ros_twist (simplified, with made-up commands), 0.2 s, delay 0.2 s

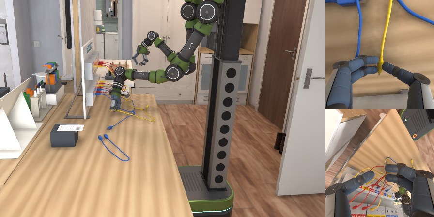R 423 -369 1033, 22 26 -94, -76 64 0, 20, tips 0 -19 130, 12 18 131, -12 18 131. L 587 71 820, 9 -6 -99, 31 95 -3, 6, tips 0 13 129, 12 -10 131, -12 -10 131. Base. Camera 528 1843 1429, -13 -94 -31, -99 12 5

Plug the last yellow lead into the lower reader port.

right_twist: {linear: {x: 0.000, y: 0.000, z: 0.000}, angular: {x: 0.00, y: 0.00, z: 0.00}}
right_gripper: {position: 0.020}
right_thumb: {thumb_x: 0.000, thumb_y: 0.000, thumb_z: 0.000}
right_index: {index_x: 0.000, index_y: 0.000, index_z: 0.000}
right_middle: {middle_x: 0.000, middle_y: 0.000, middle_z: 0.000}
left_twist: {linear: {x: 0.004, y: 0.001, z: 0.024}, angular: {x: 0.00, y: 0.00, z: 0.00}}
left_gripper: {position: 0.000}
left_thumb: {thumb_x: 0.000, thumb_y: 0.000, thumb_z: 0.000}
left_index: {index_x: 0.000, index_y: 0.000, index_z: 0.000}
left_middle: {middle_x: 0.000, middle_y: 0.000, middle_z: 0.000}
cmd_vel: {linear: {x: 0.000, y: 0.000}, angular: {z: 0.00}}
